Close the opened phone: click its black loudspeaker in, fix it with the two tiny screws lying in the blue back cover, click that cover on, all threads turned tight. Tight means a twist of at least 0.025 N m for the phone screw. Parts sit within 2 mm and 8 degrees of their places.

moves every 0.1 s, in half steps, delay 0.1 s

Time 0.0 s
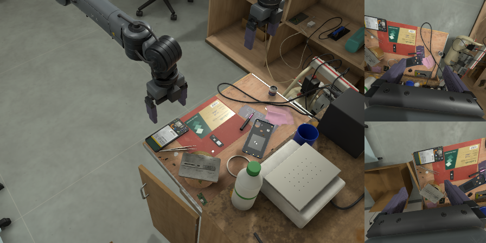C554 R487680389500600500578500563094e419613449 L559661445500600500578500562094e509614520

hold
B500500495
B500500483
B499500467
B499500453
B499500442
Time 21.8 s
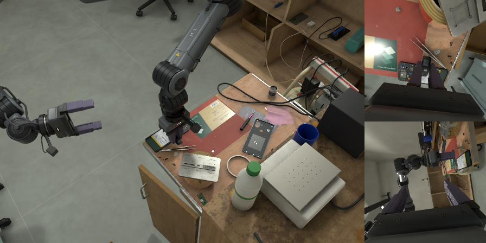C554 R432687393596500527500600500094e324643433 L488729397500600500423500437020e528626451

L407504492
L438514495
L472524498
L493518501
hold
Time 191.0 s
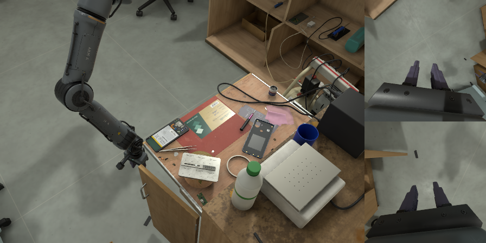C554 R446821418500600500413500549040e412683410 L509703585500600500496500400032e494608652

R500510500e500510500 L500510500e500510500
R501516502e499516498 L500516500e498518501
R500522500e499522498 L500522500e498524501
R499528498e499528498 L500528500e500528500
R500536500e499536498 L500536500e500536500
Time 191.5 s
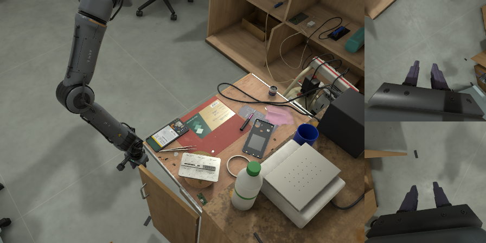C554 R446825418500600500413500549040e412687411 L509707585500600500496500400032e494611652

R500542500e500542500 L500542500e500542500
R500546500e503546503 L500546500e500544500
R500552500e506550508 L500552500e503546500
R500546500e504544505 L500546500e502544499
R501538502e500538500 L500538500e500540500
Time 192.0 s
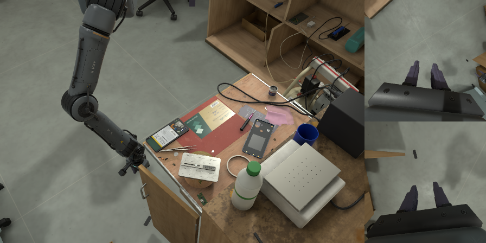C554 R445837418500600500413500549040e413699411 L509719585500600500496500400032e494623652

R502536499e499538498 L500536500e498538501
R499542498e501542502 L500542500e500540500
R500540500e500540500 L500540500e500540500
R501540502e500540500 L500540500e500540500
R500538500e499538498 L500538500e498538501
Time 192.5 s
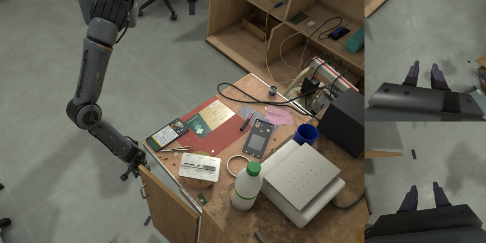C554 R445849418500600500413500549040e413710412 L509730585500600500496500400032e495634652

R500540500e500540500 L500540500e500540500
R500540497e500540500 L500540500e500540500
R500542500e500542500 L500542500e500540500
R500540500e499540498 L500540500e498540501
R500542500e500542500 L500542500e498542501
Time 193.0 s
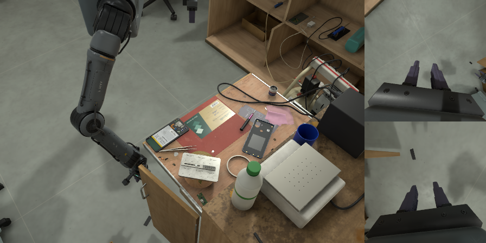C554 R446860418500600500413500549040e413721412 L509742585500600500496500400032e495646652

R500540500e500540500 L500540500e498542501
R500538500e499538498 L500538500e500540500
R500540500e500540500 L500542500e500540500
R500542500e500540500 L500542500e500540500
R500542500e501542502 L500542500e500542500
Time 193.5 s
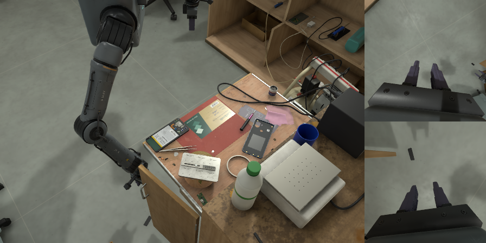C554 R446871418500600500413500549040e413733412 L509753585500600500496500400032e494657652

R500540500e500540500 L500540500e498540501
R500540500e500540500 L500540500e498540501
R500538500e499540498 L500538500e498540501
R500540500e499540498 L500540500e500540500
R500540500e500540500 L500540500e500540500
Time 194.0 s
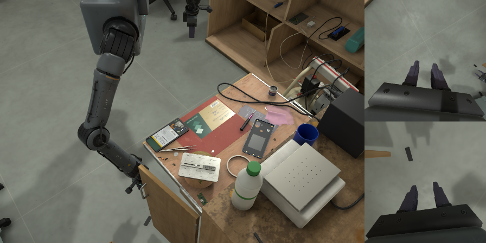C554 R446883418500600500413500549040e413744412 L509764585500600500496500400032e494669652

R500540500e501540502 L500540500e500540500
R500540500e500540500 L500540500e500538500
R500540500e500540500 L500540500e500540500
R500538500e499538498 L500538500e498540501
R500540500e500540500 L500540500e498540501
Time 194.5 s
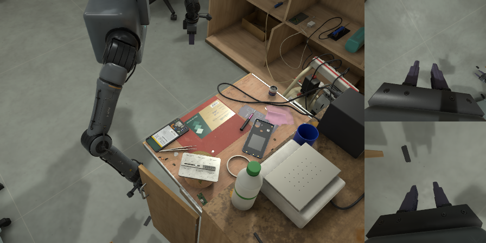C554 R446894418500600500413500549040e413755412 L509776585500600500496500400032e495680652

R500542500e500542500 L500542500e500540500
R500542500e500542500 L500542500e500542500
R500540500e500540500 L500540500e498542501
R500536500e499538498 L500536500e498538501
R500532500e496534495 L500532500e498534501
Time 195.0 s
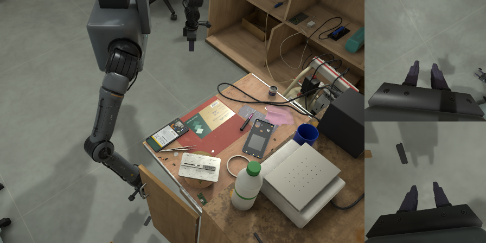C554 R446905418500600500413500549040e413767412 L509787585500600500496500400032e494691652

R500524500e494528492 L500526500e496530501
R500518500e496520495 L500518500e498522501
R499512498e500512500 L500510500
hold
hold
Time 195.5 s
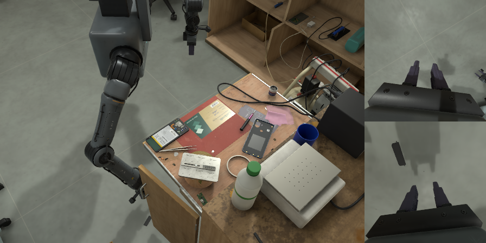C554 R445911418500600500413500549040e412773410 L509793586500600500496500400032e494698652

hold
hold
hold
R504512471500500500493
R508526438500498500500
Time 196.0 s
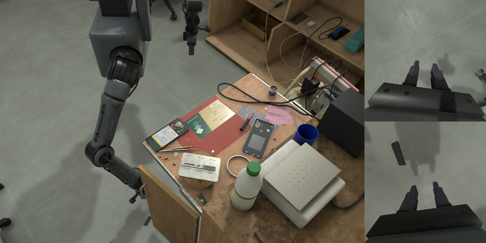C554 R446912418500600501413500549040e412774410 L509793586500600500496500400032e494698652

R513528426
R514526433500498500500
R513524447
R510524463
R509524477
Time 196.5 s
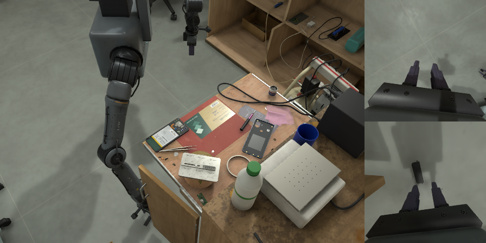C554 R449919400500600501412500547033e423779412 L509793585500600500496500400032e494698652

R510520487
R508510491
hold
hold
hold
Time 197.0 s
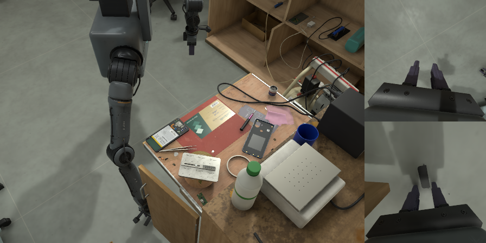C554 R451923397500600501412500547033e431782415 L509793586500600500496500400032e494698652

hold
hold
hold
hold
hold
hold
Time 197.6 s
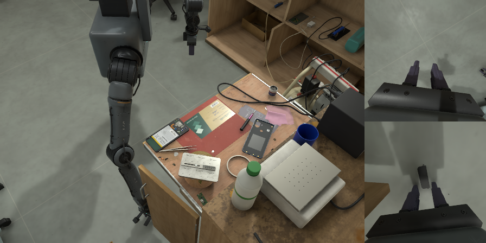C554 R450923397500600500412500547033e431782415 L509793586500600500496500400032e494698652

R498504501
R501508502
R501510502
R501508502500498500500
R500506500
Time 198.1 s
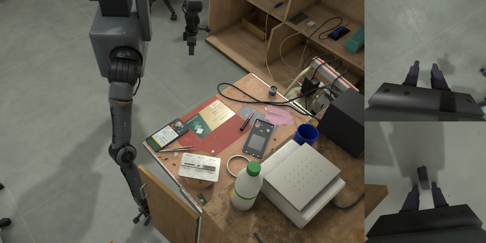C554 R450924397500600500412500547033e433784417 L509793586500600500496500400032e494698652

R499504498
hold
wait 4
R499502498500500500497
hold
hold
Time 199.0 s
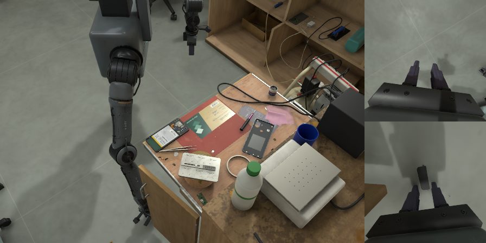C554 R450924397500600500412500547033e433784417 L509793586500600500496500400032e494698652

hold
R500502500500500500497
hold
R500502503500500500497
hold
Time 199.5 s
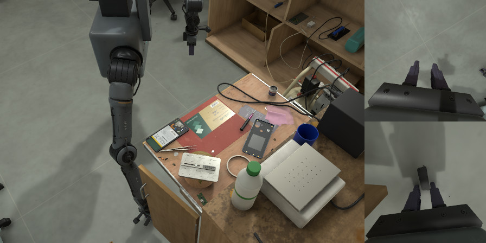C554 R450924397500600500411500547024e433784417 L509793585500600500496500400032e494698652

R500502500500500500497
hold
R500502503500500500497
hold
R501502502500502500497
R501502502500502500497
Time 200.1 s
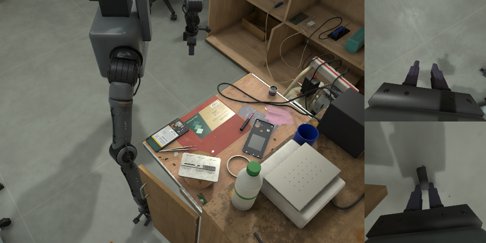C554 R450924397500600500412500547020e433784418 L509793585500600500496500400032e494698652

R501502502500500500497
R501502502500500500497
R500502503500500500497
hold
R500500503500500500497
R498492507
R496480514
R491472529
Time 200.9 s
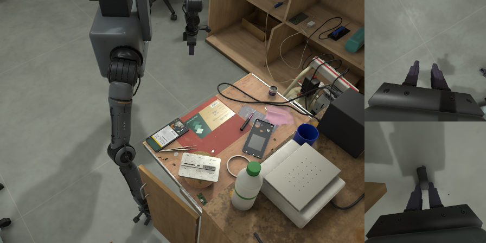C554 R450923398500600500412500547020e431783417 L509793586500600500496500400032e494698652

R488470544
R488470557
R491470563
R492472565 L501500502
R491474557
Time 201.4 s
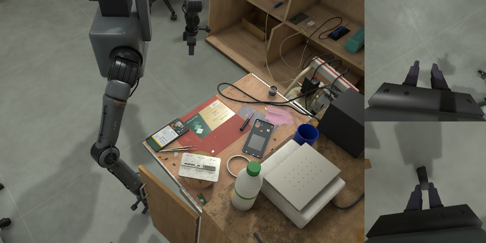C554 R447915412500600500412500547020e417776411 L509793586500600500496500400032e494698652

R493482532
R496494508
hold
hold
hold
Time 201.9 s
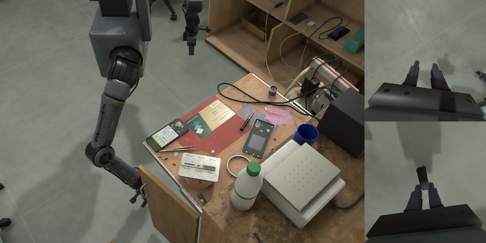C554 R446912418500600500412500547020e412774410 L509793585500600500496500400032e494698652

hold
hold
R500500500
hold
R502496499 L500496500
R500490500e500490500 L500490500e500490500
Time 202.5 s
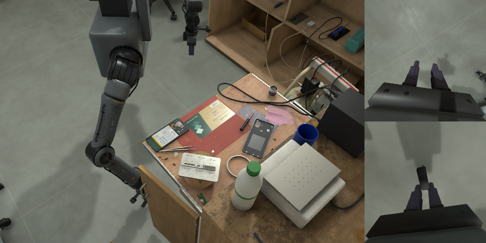C554 R446912418500600500412500547020e412774410 L509793585500600500496500400032e494698652

R498484501e501482502 L500484500e500480500
R500478500e503476503 L500478500e500474500
R501470502e501470502 L500470500e500470500
R500462500e500464500 L500462500e500464500
R499458498e499458498 L500458500e500460500
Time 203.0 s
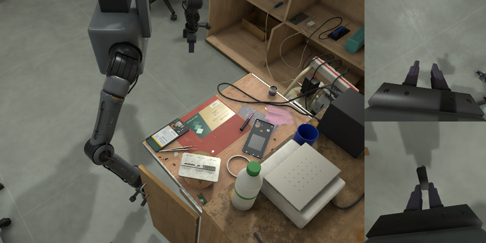C554 R446906419500600500412500547020e412768410 L509788586500600500496500400032e494693652

R500452500e497454497 L500452500e498456501
R500450500e496452495 L500450500e498454501
R500454500e497456497 L500454500e498456501
R502460499e500460500 L500460500e500460500
R502458499e499458498 L500458500e500458500
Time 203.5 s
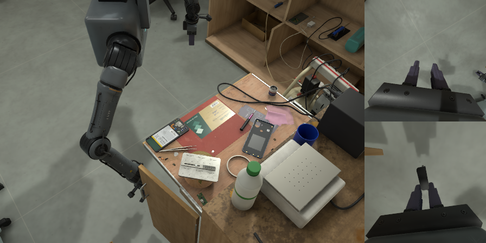C554 R446893419500600500412500547020e412756409 L509775585500600500496500400032e493681652

R500460500e500460500 L500460500e500460500
R500462500e501460502 L500462500e500460500
R500460500e500460500 L500460500e500460500
R500460500e500460500 L500460500e500460500
R500460500e500460500 L500460500e500460500
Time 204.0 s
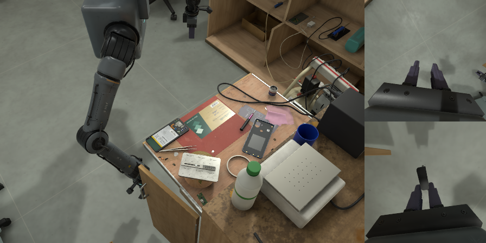C554 R446882418500600500412500547020e412744409 L509763585500600500496500400032e493669652

R500460500e500460500 L500460500e500460500
R500462500e501462502 L500462500e500460500
R500460500e500460500 L500460500e500460500
R500460500e500460500 L500460500e500460500
R500460500e500460500 L500460500e500460500
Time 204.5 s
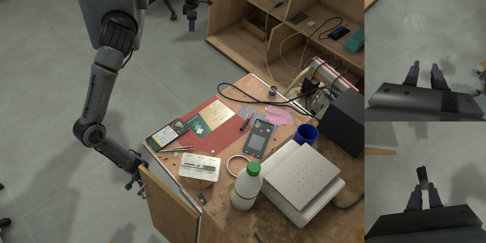C554 R446870418500600500412500547020e412733409 L509752585500600500496500400032e493658652

R500462500e501462502 L500462500e500462500
R500460500e500460500 L500460500e498460501
R500460500e500460500 L500460500e500460500
R500460500e501460502 L500460500e500460500
R500460500e501460502 L500460500e500458500
